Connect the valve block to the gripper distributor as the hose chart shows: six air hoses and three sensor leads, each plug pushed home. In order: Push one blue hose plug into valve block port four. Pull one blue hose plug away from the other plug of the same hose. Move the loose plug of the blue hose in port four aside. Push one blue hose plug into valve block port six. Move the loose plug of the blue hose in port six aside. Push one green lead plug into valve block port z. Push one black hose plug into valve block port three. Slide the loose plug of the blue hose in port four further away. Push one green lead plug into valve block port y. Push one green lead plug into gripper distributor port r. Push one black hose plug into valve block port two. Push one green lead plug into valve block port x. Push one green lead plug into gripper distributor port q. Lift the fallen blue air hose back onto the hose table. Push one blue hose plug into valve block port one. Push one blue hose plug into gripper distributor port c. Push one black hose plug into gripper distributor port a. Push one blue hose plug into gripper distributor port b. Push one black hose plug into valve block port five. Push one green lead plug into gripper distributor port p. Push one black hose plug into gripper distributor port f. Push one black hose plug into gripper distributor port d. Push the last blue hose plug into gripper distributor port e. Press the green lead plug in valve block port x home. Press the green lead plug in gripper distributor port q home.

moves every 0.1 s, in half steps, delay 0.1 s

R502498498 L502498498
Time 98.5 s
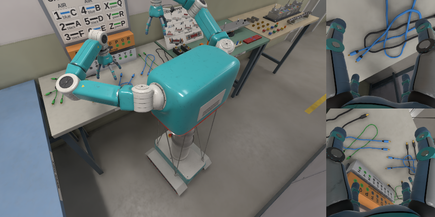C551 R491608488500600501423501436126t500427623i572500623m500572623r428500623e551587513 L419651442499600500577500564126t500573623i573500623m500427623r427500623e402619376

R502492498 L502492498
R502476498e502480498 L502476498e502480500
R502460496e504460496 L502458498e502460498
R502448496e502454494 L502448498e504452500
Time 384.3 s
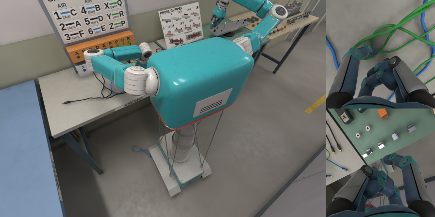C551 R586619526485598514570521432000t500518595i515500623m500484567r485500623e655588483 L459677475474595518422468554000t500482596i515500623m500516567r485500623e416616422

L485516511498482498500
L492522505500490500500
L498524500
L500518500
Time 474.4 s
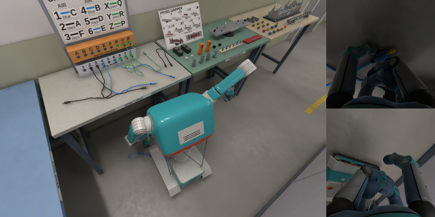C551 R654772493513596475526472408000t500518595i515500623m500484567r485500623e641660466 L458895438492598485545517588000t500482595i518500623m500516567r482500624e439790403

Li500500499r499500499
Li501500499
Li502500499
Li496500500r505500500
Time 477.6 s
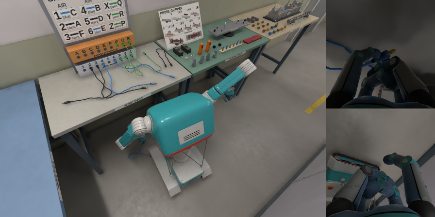C551 R654772493513596475526472408000t500518595i515500623m500484566r485500623e641660466 L446876440499600490508510599000t500482595i509500623m500516567r487500625e422783390

L471470484506442500500
L476480480506442502500
L482486477506442502500
L484490475504442502500
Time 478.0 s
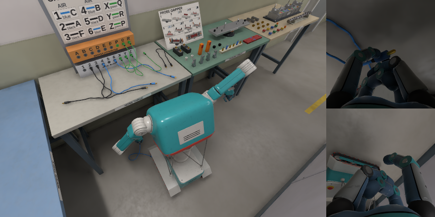C551 R654772493513596475526472408000t500518595i515500623m500484567r485500623e641660466 L441871436501600496465504594000t500482595i509500623m500516567r487500625e421782379

L486492475504442502500
L486492475504442504500
L488492475504442504500
L488490475504444504500
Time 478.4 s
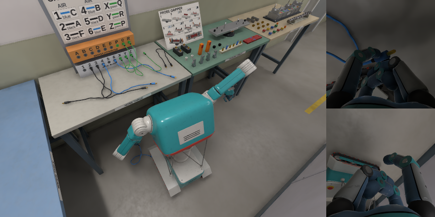C551 R654772493513596475526472408000t500518595i515500623m500484567r485500623e641660466 L438870430500600500428500570000t500482595i509500623m500516567r487500625e425782368

L486490475502444506500
L486492475502442506500
L486492475502442506500
L486492475500442506500
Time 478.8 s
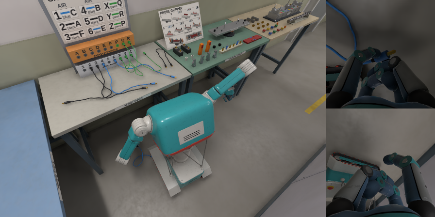C551 R654772493513596475526472408000t500518595i515500623m500484567r485500623e641660466 L435868425497600502408496538000t500482595i509500623m500516567r487500625e429783362

L488492477500444506500
L488492477500446506500e524502478
L488492481500454504500e503496488
L491494487500466502500e492494495
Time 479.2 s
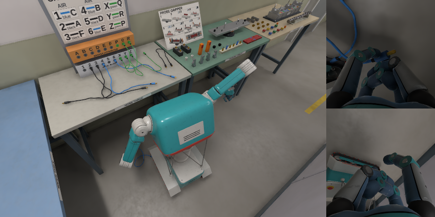C551 R654772493513596475526472408000t500518595i515500623m500484567r485500623e641660466 L432867420492600500400492497000t500482595i509500623m500516567r487500625e436783355

L495496492498482502500e494496498
hold
L500496502500500500500
hold
L500498500
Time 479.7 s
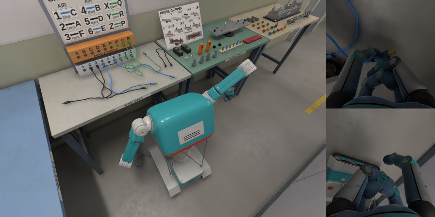C551 R654772493513596475526472408000t500518595i515500623m500484566r485500623e641660466 L431866419491600498401491486000t500482595i509500623m500516567r487500625e435782355

hold
hold
hold
hold
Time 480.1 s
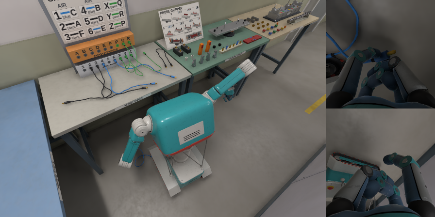C551 R654772493513596475526472408000t500518595i515500623m500484567r485500623e641660466 L431866419491600498401491486000t500482595i509500623m500516567r487500625e435782355

hold
hold
hold
hold
hold
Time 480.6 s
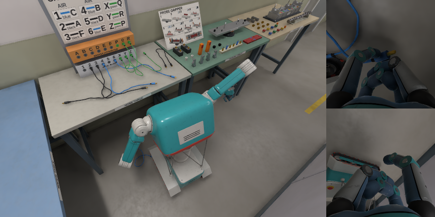C551 R654772493513596475526472408000t500518595i515500623m500484566r485500623e641660466 L431866419491600498401491486000t500482595i509500623m500516567r487500625e435782355

hold
hold
hold
hold
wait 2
